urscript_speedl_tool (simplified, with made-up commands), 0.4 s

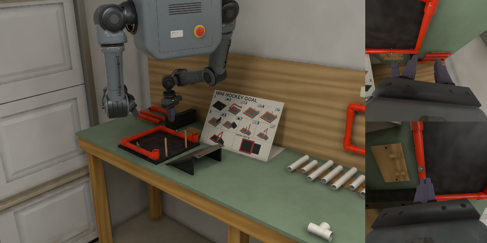R -92 750 2022, 4 100 -3, -63 0 -77, 2. L -296 679 1949, 18 76 63, -77 -29 57, 44. Base. Camera 873, -1 36 93, 100 4 0

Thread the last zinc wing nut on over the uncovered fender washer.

right: speedl(in_tool([0.033, -0.023, 0.032, 0.03, -0.10, -0.99]), a=5)
right: rq_move(255)
left: speedl(in_tool([0.038, -0.039, -0.023, 0.10, 0.49, -1.05]), a=5)
left: rq_move(136)
set_base([0.000, 0.000, 0.000])
